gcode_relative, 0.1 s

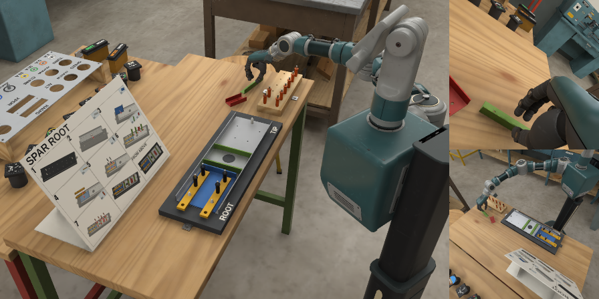R 789 -229 42, 13 5 -99, 94 30 14, 14, tips 15 32 125, 24 61 126, 6 62 126, -10 40 66, -22 39 59. Base. Camera -437 768 1013, 63 -44 -64, -58 -82 0

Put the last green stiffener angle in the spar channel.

G91 G1 X0.3 Y-0.1 Z-6.0 A-0.1 B-0.1 C-0.2 S4.0
M100 (thumb) 0.0 1.6 0.0
M100 (index) 0.0 -2.3 0.0
M100 (middle) 0.0 -2.4 0.0
